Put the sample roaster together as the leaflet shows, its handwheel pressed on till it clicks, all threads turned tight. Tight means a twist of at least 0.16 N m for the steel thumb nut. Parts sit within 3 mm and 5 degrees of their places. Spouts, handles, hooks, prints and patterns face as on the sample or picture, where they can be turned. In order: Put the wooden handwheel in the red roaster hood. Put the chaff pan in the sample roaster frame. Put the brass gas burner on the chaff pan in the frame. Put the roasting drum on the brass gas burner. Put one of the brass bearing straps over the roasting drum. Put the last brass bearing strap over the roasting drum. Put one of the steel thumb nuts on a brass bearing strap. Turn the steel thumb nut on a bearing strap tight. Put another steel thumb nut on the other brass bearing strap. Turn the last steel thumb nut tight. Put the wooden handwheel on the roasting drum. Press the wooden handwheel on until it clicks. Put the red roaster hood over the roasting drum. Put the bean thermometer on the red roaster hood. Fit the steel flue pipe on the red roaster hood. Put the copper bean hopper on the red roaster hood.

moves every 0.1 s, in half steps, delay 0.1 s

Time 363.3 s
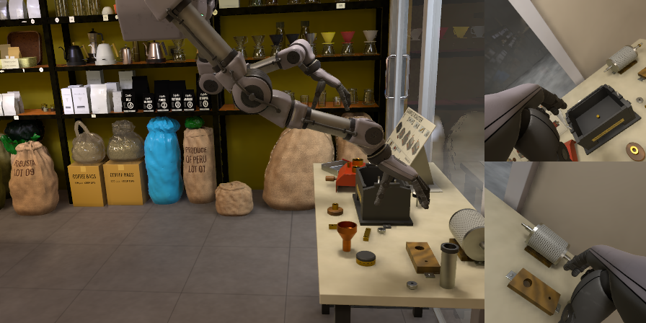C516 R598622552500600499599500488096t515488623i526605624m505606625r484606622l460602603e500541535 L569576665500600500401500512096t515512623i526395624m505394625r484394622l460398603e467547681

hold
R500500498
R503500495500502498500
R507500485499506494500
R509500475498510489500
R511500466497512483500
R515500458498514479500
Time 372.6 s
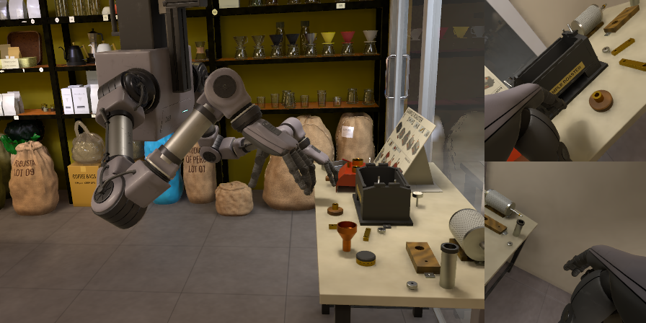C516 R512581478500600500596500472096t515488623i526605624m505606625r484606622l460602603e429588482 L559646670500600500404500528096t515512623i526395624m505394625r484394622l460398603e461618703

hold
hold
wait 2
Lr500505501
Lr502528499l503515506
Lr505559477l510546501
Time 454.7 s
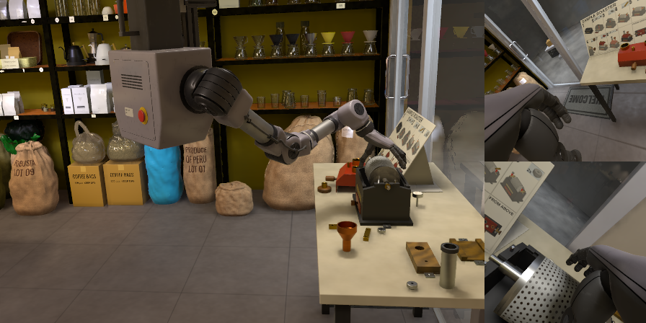C516 R612625650501600500599499489096t515477617i527615619m505616620r483616616l458610598e523594606 L468582747500600499422499437040t515481624i523426625m505425626r487425622l466425609e395590709

R497456477
R496476485500498502500
R499492496
hold
hold
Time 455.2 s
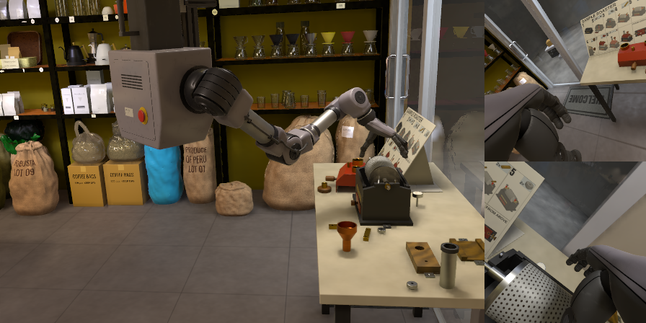C516 R611616646500600500600500492096t515477617i527615619m505616620r483616616l458610598e523595605 L468582747500600499422499437040t515481624i523426625m505425626r487425622l466425609e395590709

Rl500502499
Rt500501501i500499501r500499501
Rt500504503i499496503m500497502r502482503l502493504
Rt500508505i499492505m500494504r505442492l508463510
Rt500509505i499491505m500491505r506428462l514433492
Rr504449451l512438462
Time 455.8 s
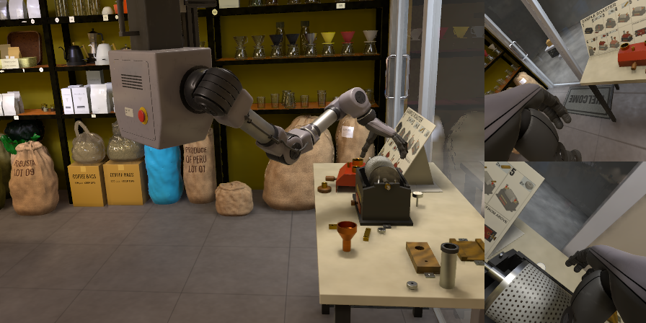C516 R611616646500600500600500492096t515480620i527612621m505614621r485592619l461599603e523595605 L468582747500600499422499437040t515481624i523426625m505425626r487425622l466425609e395590709

Rr501481460l507465458
Rr500497483l501492473
Rr500499494l500499492
Rl500500495
hold
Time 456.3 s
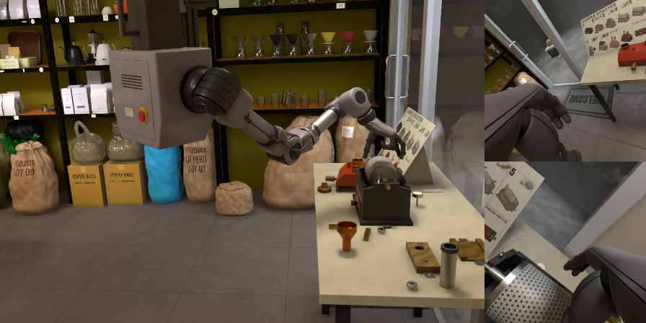C516 R611616646500600500600500492096t515488623i526605624m505607625r489540567l473537563e523595605 L468582747500600499422499437040t515481624i523426625m505425626r487425622l466425609e395590709

Rl500501497
hold
hold
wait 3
R497502477500496500500t500506502i500498501m500497501
R494504450500492500500i500495501m500494500
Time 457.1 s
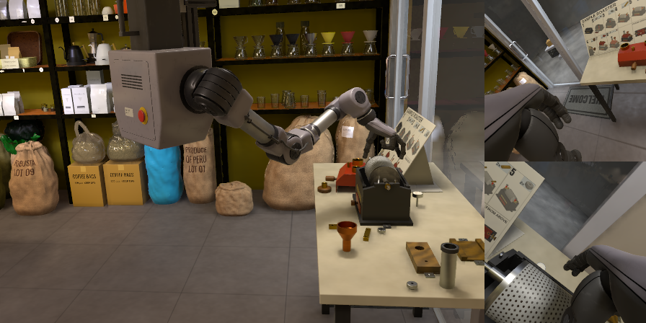C516 R611616646500600500600500492096t515488623i526605624m505607625r489540566l473538559e523595605 L468582747500600499422499437040t515481624i523426625m505425626r487425622l466425609e395590709

R491508426500488500500
R488508409500484500500t500505501i500499500m500499500
R485510401500482500500t500501500i500499500m500499500
R482510398500480500500t500499500
R471510404500474502500i500499500
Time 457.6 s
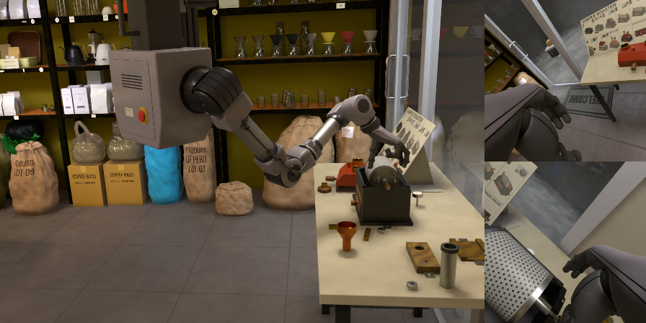C516 R608618623501600500600499506091t515495625i525600625m505602625r489540566l473538559e521608590 L468582747500600499422499438040t515481624i523426625m505425626r487425622l466425609e395590709

R457510412500464502500
R443512422500452500500
R434516433500444500500
R434530445500440502500
R446546459500440502500
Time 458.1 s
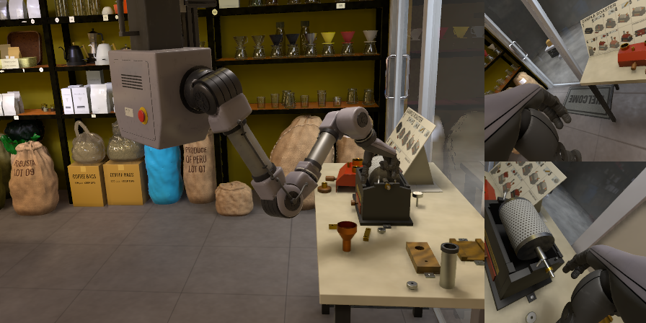C516 R594621602501600500589499546093t515493625i525600625m505601625r489540566l473538559e518620557 L468582747500600499422499438040t515481624i523426625m505425626r487425622l466425609e395590709

R464566474500438502500
R482584487501440504500
R495594495502444502500
R500592498502450500500
R502576500502460502500
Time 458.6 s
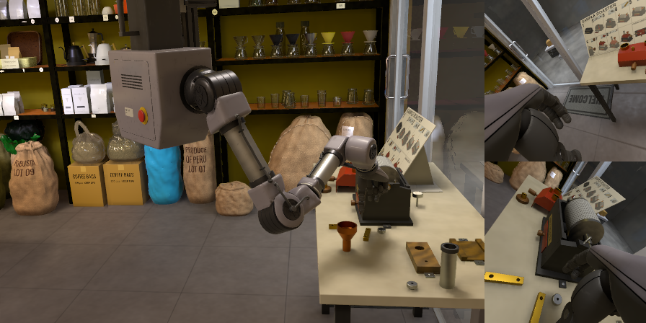C516 R587642596500600499550501586092t515493625i525600625m505601625r489540566l473538559e515618528 L468582747500600499422499437040t515481624i523426625m505425626r487425622l466425609e395590709

R502552500502472502500
R502526500502486500500
hold
R500502500500500500500
hold
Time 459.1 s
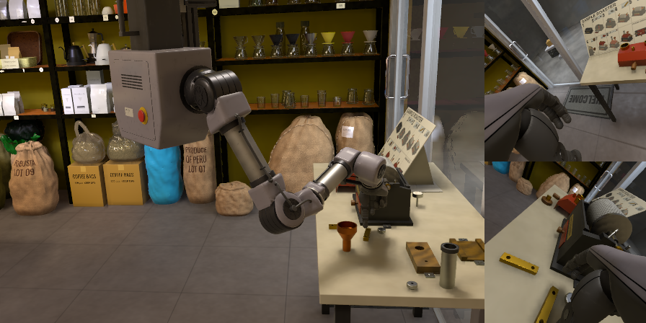C516 R587651596500600500534500594092t515493625i525600625m505601625r489540566l473538559e516617527 L468582747500600499422499437040t515481624i523426625m505425626r487425622l466425609e395590709

hold
R500518500
R500538500
R498546502
R500542502
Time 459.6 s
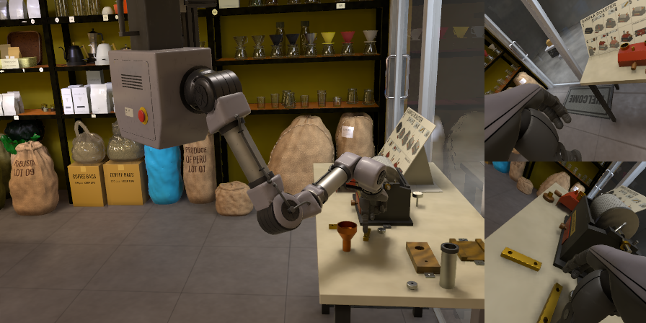C516 R587657597499600500534500594092t515493625i525600625m505601625r489540566l473538559e514618529 L468582747500600499422499437040t515481624i523426625m505425626r487425622l466425609e395590709

R500536500
R500528500
hold
R500504500
hold
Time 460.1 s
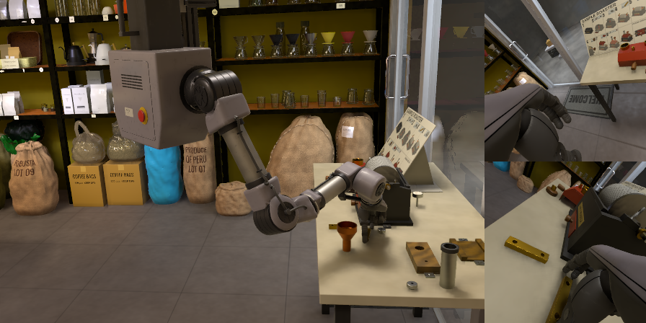C516 R587664597500600500534500594092t515493625i525600625m505601625r489540566l473538559e512620531 L468582747500600499422499437040t515481624i523426625m505425626r487425622l466425609e395590709

hold
Rt500501500i500498500m500498500
Rt500504500i500495500m500494500
hold
Rt500504500i500495500m500494500
Rt500504500i500495500m500495500
Rt500504500i500495500m500495500
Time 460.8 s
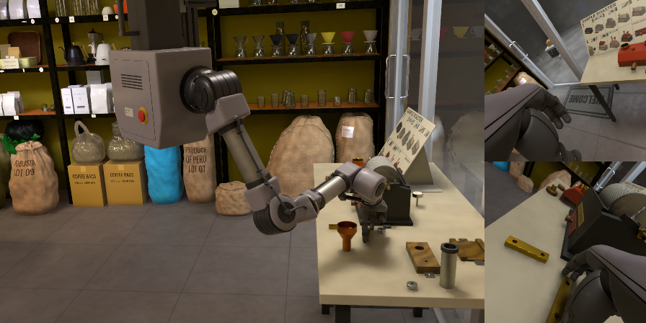C516 R587664597500600500534500594081t515498625i525594625m505594625r489540566l473538559e512620531 L468582747500600499422499437040t515481624i523426625m505425626r487425622l466425609e395590709

Rt500503500i500495500m500495500
Rt500503500i500495500m500495500
Rt500499500i500495500m500495500
Rt500502500i500499500m500499500
Rt500509501i500498500m500498500r500501498l500500498
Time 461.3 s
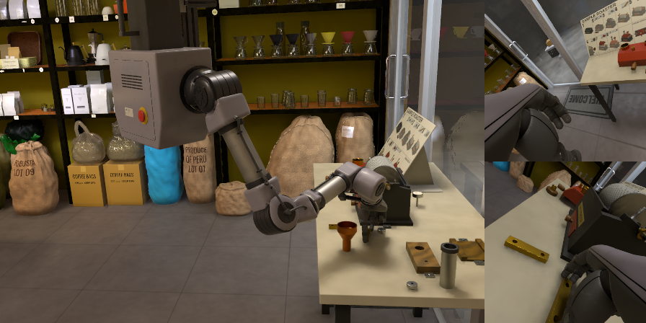C516 R587664597500600500534500594073t515499624i524587625m505588625r489540566l473538559e512620531 L468582747500600499422499437040t515481624i523426625m505425626r487425622l466425609e395590709

Rt500515501i500497500m500497500r500500497
Ri500496501m500495500r500500497l500500497
Ri500494500m500494499r500500497
Rm500493499r500500497l500500498
Rt501511500r500500497l500500498
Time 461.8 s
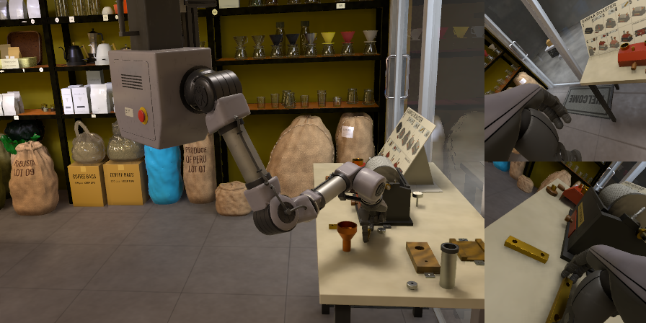C516 R587664597500600500534500594071t515502625i524588626m505589625r489540562l473538556e512620531 L468582747500600499422499437040t515481624i523426625m505425626r487425622l466425609e395590709

Rt501512500r500500497l500500498
R500496500
R500484500r500501497l500501498
R500466500
R502444498500506500500
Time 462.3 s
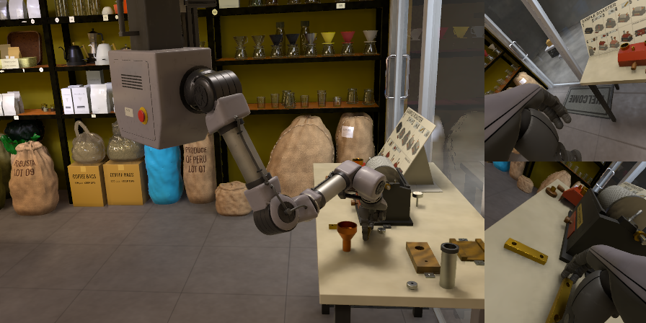C516 R587662597500600500534500594071t515502625i524588625m505588625r488541558l473538553e512620531 L468582747500600499422499437040t515481624i523426625m505425626r487425622l466425609e395590709

R506424499500514500500r500501499l500501498
R508408501500530500500
R512396502500546500500
R514392504500554500500r500501499l500501499
R517398505500554500500
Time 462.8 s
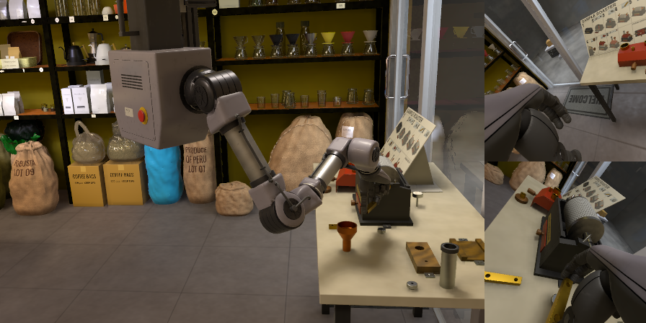C516 R589638597500600500558500581071t515502625i524587625m505588625r488542557l472540551e516617528 L468582747500600499422499437040t515481624i523426625m505425626r487425622l466425609e395590709

R525412508500558502500
R533430509500560502500
R544456515498562500500
R551478520498564500500
R554494533498564500500
